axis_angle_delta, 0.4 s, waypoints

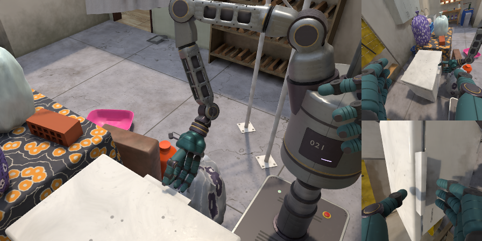R 501 -475 -15, 79 1 -61, -61 -2 -79, 91, tips 0 -62 232, 37 58 234, 0 58 234, -37 58 234. L 496 14 600, 42 -78 -45, -91 -36 -22, 202, tips 0 120 232, 37 -117 234, 0 -117 234, -37 -117 234. Camera 1149 47 1010, -62 -46 -63, -59 81 0

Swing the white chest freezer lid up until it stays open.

right position: 0.1 -0.1 -0.7; rotation: 0.49 0.50 -0.71 1.1; gripper: 9.1; thumb: 0.0 0.0 0.0; index: 0.0 0.0 0.0; middle: 0.0 0.0 0.0; ring: 0.0 0.0 0.0
left position: 0.0 0.0 0.0; rotation: -0.77 -0.28 -0.57 0.1
